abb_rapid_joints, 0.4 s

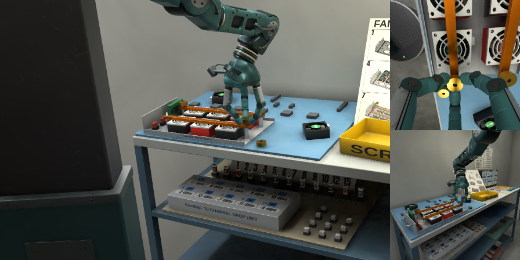R joints 44 54 19 12 -110 17, 431 -313 951, 1 0 -100, 48 -88 1, 19, tips 0 -18 152, 15 9 152, -16 9 152. Torso joints 833. Base. Camera -955 -338 1444, 93 11 -35, 8 -99 -11
MoveAbsJ [44.4,53.9,18.5,11.8,-110.2,17.2], vmax, fine, tool0;
g_MoveTo 19.2;
Set_thumb [0.0,-17.9,152.5];
Set_index [15.2,8.8,152.5];
Set_middle [-15.8,9.1,152.0];
Set_torso [833.1];
Set_base [0.0,0.0,0.0];

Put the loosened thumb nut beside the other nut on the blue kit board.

MoveAbsJ [37.5,49.9,27.2,-19.4,-112.2,-30.1], vmax, fine, tool0;
g_MoveTo 4.6;
Set_thumb [0.0,-3.7,146.1];
Set_index [-1.9,-0.7,143.2];
Set_middle [-0.9,-0.2,143.9];
Set_base [0.1,0.0,0.0];
